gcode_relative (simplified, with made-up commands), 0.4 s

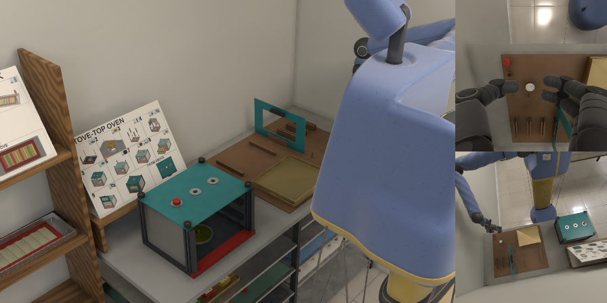R 537 -697 173, 0 0 -100, 7 100 0, 38, tips 0 -31 159, 15 30 161, -15 29 160. Base. Camera -582 1252 1440, 59 -60 -54, -72 -69 -2

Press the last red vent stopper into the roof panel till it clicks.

G91 G1 X-13.6 Y-73.9 Z-68.7 A0.0 B-0.2 C-1.0 S38.3
